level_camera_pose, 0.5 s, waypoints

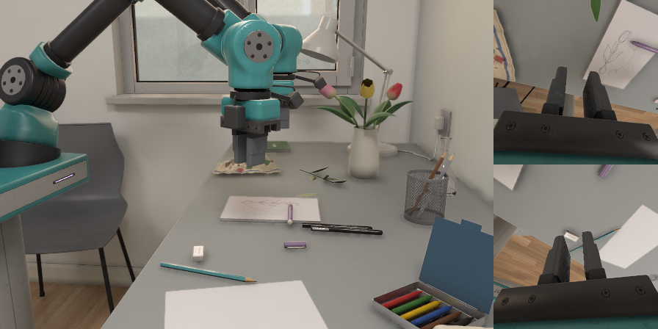R 4 184 780, -2 100 0, 72 2 -70, 20. L 81 175 1101, 1 100 0, 3 0 -100, 24. Camera 353, 0 25 97, 100 1 0
R501546445498600500572502430020 L520544525501600500503500400024

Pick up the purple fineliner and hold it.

R520571464497600500599503484020
